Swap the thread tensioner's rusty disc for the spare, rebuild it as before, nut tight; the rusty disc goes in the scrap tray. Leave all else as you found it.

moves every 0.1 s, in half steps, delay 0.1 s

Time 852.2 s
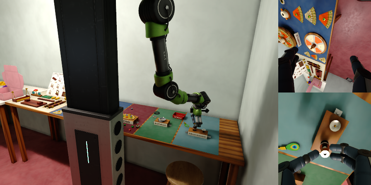C517 R601646523499600499498499400023t500479629i512519630m488519630e534562461 L387601558481588544459533415126t500575645i512426647m488426647e421559465

R499498499501608499500t500504500i500495500m500495500
R499498501503584497500t500504500i500495500m500495500
R500498503503548497500t500499500i500495500m500495500
R497500500501502499500i500495500m500495500
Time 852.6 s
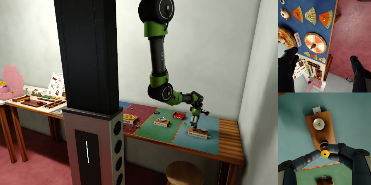C517 R601646523500600500441499419012t500484629i512513631m488514630e527563458 L387601558481588544459533415126t500575645i512426647m488426647e421559465

R499500499500456500500t500500501i500500499m500501500
R499498499500422500500t500506498i500497498m500498498
R500498500500396500500t500510495i500495497m500495497
R497498500500380500500t500513492i500492496m500492496
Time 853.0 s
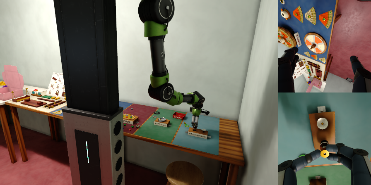C517 R601646523500600499465499406010t500484629i512511630m488512630e528563458 L387601558481588544459533415126t500575645i512426647m488426647e421559465

R497498500503370500500t500511493
R497496500503366500500t500511494i500492496m500493497
R497496497501364501500
R497496497501364501500
